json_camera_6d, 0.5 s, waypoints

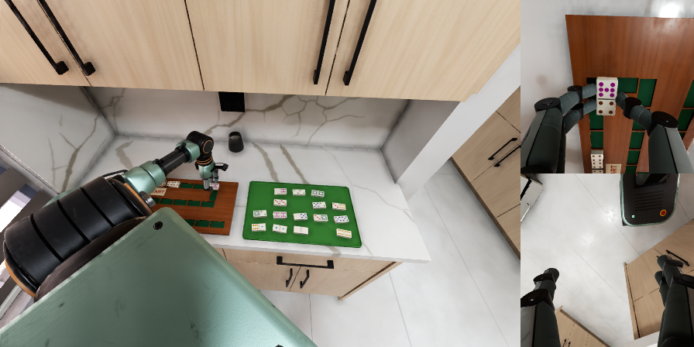R 322 519 431, 8 69 72, -73 -46 52, 126, tips 0 -75 146, 12 74 147, -12 74 147. L -205 49 900, 0 65 76, -11 76 -65, 23, tips 0 19 145, 12 -21 146, -12 -21 147. Base. Head 40 50. Camera 783, 0 -65 -76
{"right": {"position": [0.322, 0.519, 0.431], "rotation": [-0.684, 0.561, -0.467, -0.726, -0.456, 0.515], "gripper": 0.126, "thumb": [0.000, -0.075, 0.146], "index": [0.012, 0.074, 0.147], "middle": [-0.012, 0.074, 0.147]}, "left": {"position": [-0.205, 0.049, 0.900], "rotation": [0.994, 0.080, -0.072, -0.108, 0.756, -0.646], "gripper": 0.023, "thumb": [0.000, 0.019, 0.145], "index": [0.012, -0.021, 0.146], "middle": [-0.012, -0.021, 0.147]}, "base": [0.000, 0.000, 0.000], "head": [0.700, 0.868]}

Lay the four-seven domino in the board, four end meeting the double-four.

{"right": {"position": [0.322, 0.519, 0.431], "rotation": [-0.684, 0.561, -0.467, -0.726, -0.455, 0.516], "gripper": 0.126, "thumb": [0.000, -0.075, 0.146], "index": [0.012, 0.074, 0.147], "middle": [-0.012, 0.074, 0.147]}, "left": {"position": [-0.311, 0.035, 0.921], "rotation": [0.996, 0.068, -0.059, -0.090, 0.758, -0.646], "gripper": 0.008, "thumb": [0.000, 0.011, 0.143], "index": [0.012, -0.014, 0.145], "middle": [-0.012, -0.014, 0.145]}, "base": [0.000, 0.000, 0.000], "head": [0.697, 0.868]}
